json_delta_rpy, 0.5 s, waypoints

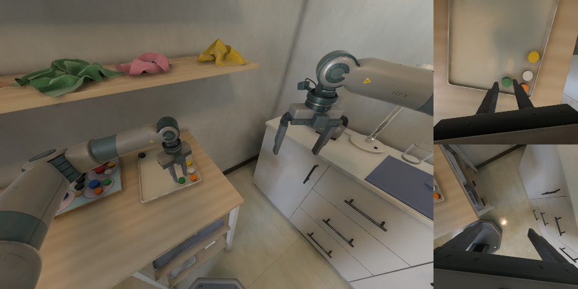R 515 -272 240, 0 0 -100, 0 -100 0, 128. L 547 173 43, -1 1 -100, 70 -71 -1, 40. Base. Camera 140 0 585, 76 1 -65, 1 -100 0

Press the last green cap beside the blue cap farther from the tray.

{"right": {"rotation": {"roll": -0.1, "pitch": 0.1, "yaw": 0.0}}, "left": {"position": {"x": -0.2, "y": -0.5, "z": -19.8}}}
